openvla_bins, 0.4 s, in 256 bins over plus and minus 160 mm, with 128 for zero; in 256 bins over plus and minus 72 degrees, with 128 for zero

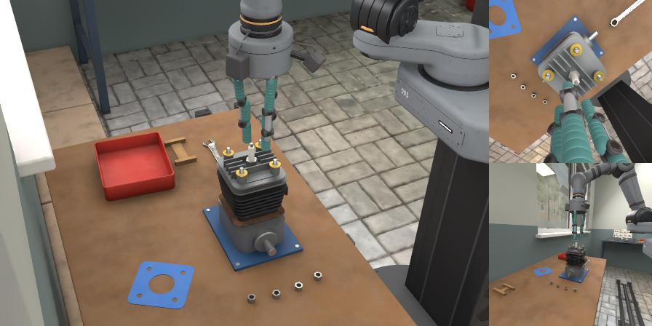R 27 -47 1073, 1 80 60, -39 -55 73, 30. Base. Camera 852, 0 -80 -61

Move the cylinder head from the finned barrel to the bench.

119 142 151 128 129 128 59 128 128 128
